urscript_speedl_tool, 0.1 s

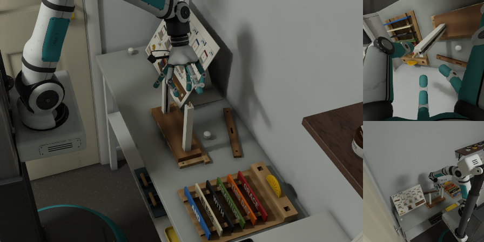R 59 1081 1292, 16 88 -45, 77 18 62, 63, tips 0 -40 147, 113 -37 129, 23 32 147, -23 32 147, -113 -37 129. Base. Camera 1360, 3 69 73, 100 -4 0

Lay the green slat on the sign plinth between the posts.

speedl(in_tool([0.000, 0.000, 0.000, 0.00, 0.00, 0.00]), a=5)
rq_move(154)
set_thumb([0.000, 0.000, 0.000])
set_index([0.000, 0.000, 0.000])
set_middle([0.000, 0.000, 0.000])
set_ring([0.000, 0.000, 0.000])
set_little([0.000, 0.000, 0.000])
set_base([0.000, 0.000, 0.00])
